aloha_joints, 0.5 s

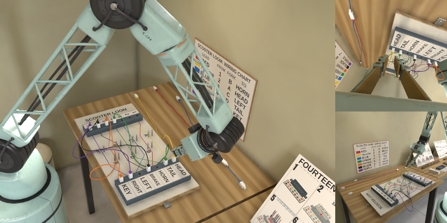R joints 74 33 114 37 66 18, 356 -481 140, 42 53 -74, -86 50 -12, 24. Torso joints 17. Camera -566 -784 1029, 75 30 -59, 39 -92 4
[1.297, 0.579, 1.996, 0.638, 1.144, 0.314, 0.14, 0.017]

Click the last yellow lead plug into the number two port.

[1.177, 0.487, 2.056, 0.709, 1.125, -0.176, 0.14, 0.017]
